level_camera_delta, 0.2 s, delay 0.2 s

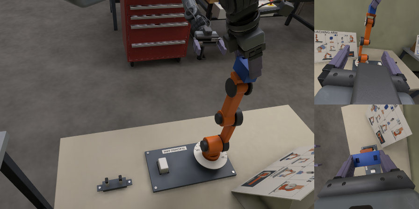R 259 334 484, 42 90 10, 22 0 -98, 68. L 243 472 770, 8 0 -100, -100 0 -8, 94. Base. Camera 1558, 3 72 70, 100 -5 0

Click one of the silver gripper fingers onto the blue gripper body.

R500500501501500500526 L500500500 B500500500
